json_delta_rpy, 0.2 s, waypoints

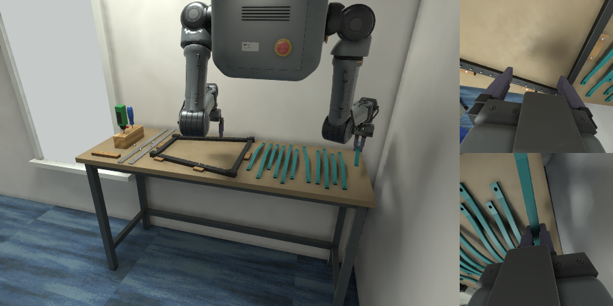R 401 -394 82, 0 0 -100, -13 -99 0, 16. L 259 294 133, 0 0 -100, 0 -100 0, 94. Base. Camera -967 -147 641, 87 24 -42, 27 -96 0

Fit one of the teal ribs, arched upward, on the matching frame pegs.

{"right": {"position": {"x": -0.6, "y": 0.2, "z": 5.4}, "rotation": {"roll": 0.1, "pitch": 0.1, "yaw": 0.0}, "grip": 0.00}, "left": {"position": {"x": -0.1, "y": 0.1, "z": 0.0}}}
